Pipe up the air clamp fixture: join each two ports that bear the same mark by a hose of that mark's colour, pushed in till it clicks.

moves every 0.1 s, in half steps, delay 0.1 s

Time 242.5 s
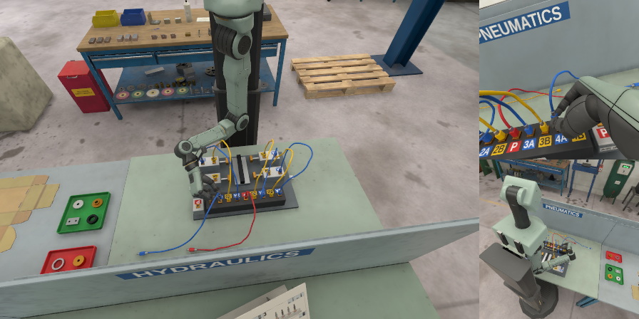C552 R473726374573567484479499402000t522543648i522569650m508554576r486551567e494701474

R497514500495502503500
R497512500497500503500
R500512500499500502500
R502514501t503534485
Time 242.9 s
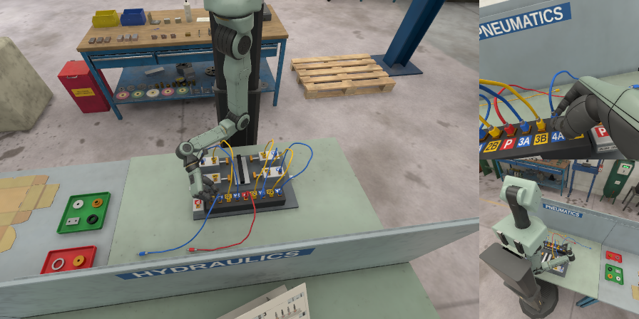C552 R472730374571568482480495402000t522543648i522569650m508554576r486551567e495701475

R503518503
R503518503
hold
hold
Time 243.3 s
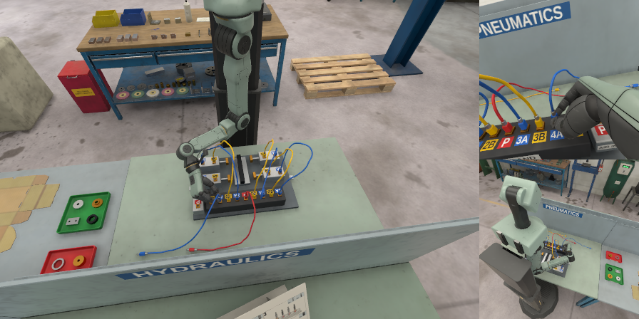C552 R472731374571568480479494402000t522543648i522569650m508554576r486551567e495701476

hold
hold
hold
hold
